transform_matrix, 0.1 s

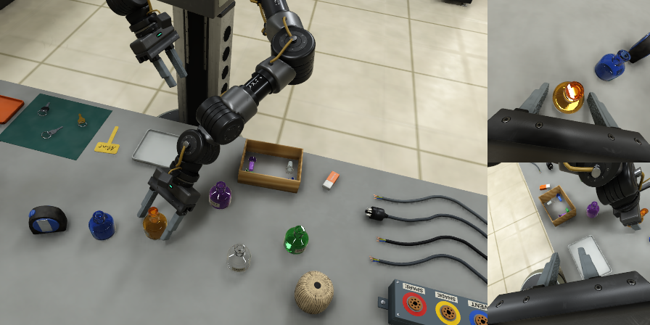R 463 254 1018, 3 58 -81, 100 -4 1, 36. L 746 362 830, 64 -19 -74, -29 -96 0, 74. Camera 1121 701 1613, -62 -23 -75, -43 90 8
right matrix: 0.025 0.999 0.026 0.463 0.814 -0.035 0.579 0.254 0.580 0.007 -0.815 1.018; gripper: 0.036
left matrix: 0.710 -0.289 0.642 0.746 -0.213 -0.957 -0.195 0.362 0.671 0.001 -0.741 0.830; gripper: 0.074

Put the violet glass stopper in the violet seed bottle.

right matrix: 0.038 0.999 0.008 0.464 0.802 -0.035 0.596 0.252 0.596 -0.017 -0.803 1.017
left matrix: 0.718 -0.280 0.637 0.740 -0.208 -0.960 -0.188 0.363 0.665 0.002 -0.747 0.848
